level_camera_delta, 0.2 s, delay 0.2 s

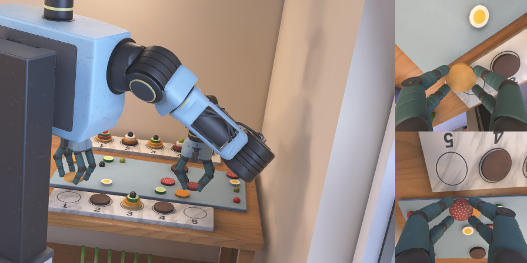R 81 733 1538, 1 100 1, -100 1 8, 22, tips 19 -19 131, 19 19 131, -19 20 131, -19 -20 131. L -243 743 1528, 1 100 1, 79 0 -61, 37, tips 19 27 131, 19 -27 131, -19 -27 131, -19 27 131. Base. Camera 804, 5 35 93, 99 -13 0

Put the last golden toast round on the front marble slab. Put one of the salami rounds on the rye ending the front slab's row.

R434521441499512501496t500501500i500498499m500498499r500502499 L497530452499494501485t500498499i500503499m500503499r500498500 B500500500
